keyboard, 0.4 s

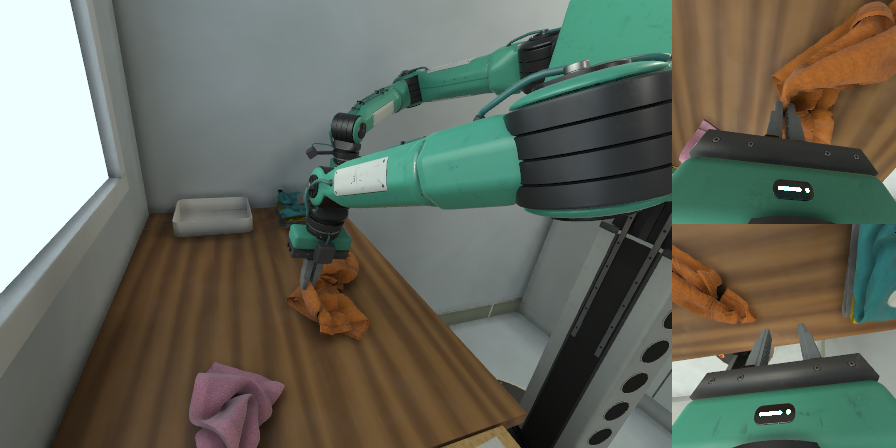R 40 318 840, 0 100 1, -34 -1 94, 39. L -26 377 542, -17 98 3, 93 15 34, 5. Base. Camera 1227, 3 41 91, 100 -8 0

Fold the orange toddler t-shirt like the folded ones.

L> a17 f18 s10 x5
